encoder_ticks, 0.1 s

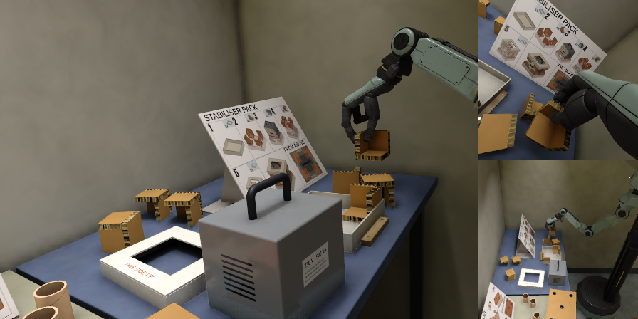R joints 9 31 88 15 -85 -23, 745 -32 158, 0 0 -100, 96 29 0, 10, tips 20 41 149, 31 71 150, 9 71 150, -13 50 73. Torso joints 689. Base. Camera 58 786 354, 83 -51 -22, -54 -84 -10
2148,2402,3049,2221,1080,1790,10,20,41,149,31,71,150,9,71,150,-13,50,73,689,0,0,2048

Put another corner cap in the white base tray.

2088,2387,3066,2194,1089,1832,0,20,48,147,31,69,149,8,67,148,-13,50,72,689,0,0,2048
